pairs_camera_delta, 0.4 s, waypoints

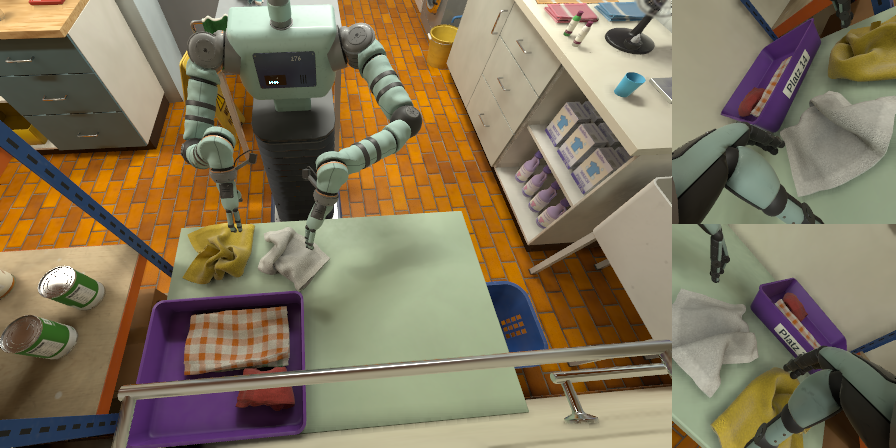R -277 -29 874, -2 46 89, 8 88 -46, 81, tips 13 -9 103, 18 88 104, 3 89 105. L -57 21 880, 1 46 89, 38 -82 42, 81, tips 13 9 104, 18 -88 105, 3 -89 105. Base. Camera 1716, 1 -50 -86

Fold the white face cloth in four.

R: position x=+37 y=+1 z=+32 rotation rx=+0.1 ry=+0.1 rz=-0.1 grip=-1 thumb thumb_x=+0 thumb_y=+0 thumb_z=+1 index index_x=+0 index_y=+0 index_z=+0 middle middle_x=+0 middle_y=+0 middle_z=+0 | L: position x=+24 y=+19 z=+24 rotation rx=+0.0 ry=+6.4 rz=+11.1 grip=-1 thumb thumb_x=+0 thumb_y=+0 thumb_z=+1 index index_x=+0 index_y=+0 index_z=+0 middle middle_x=+0 middle_y=+0 middle_z=+0 | base forward=+0 left=+0 turn_left=+0.0
